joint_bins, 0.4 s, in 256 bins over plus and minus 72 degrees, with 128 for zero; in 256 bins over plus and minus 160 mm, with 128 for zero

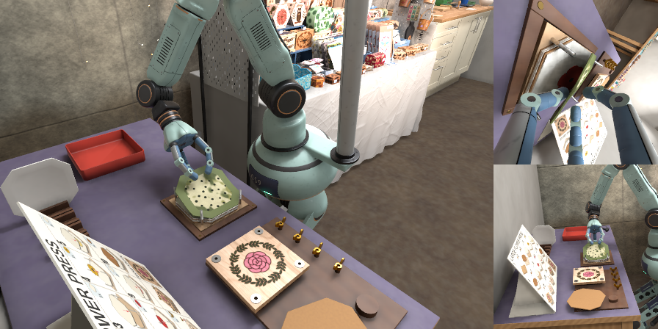R joints 22 13 128 56 69 -153, 321 58 83, 1 78 -62, 1 62 78, 27, tips 0 -21 147, 19 11 147, -20 11 147. Torso joints 149. Base. Camera 690 650 560, -56 -62 -54, -75 66 1

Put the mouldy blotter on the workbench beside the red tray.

127 126 128 126 126 130 20 128 134 128 124 125 128 132 126 128 128 128 128 128
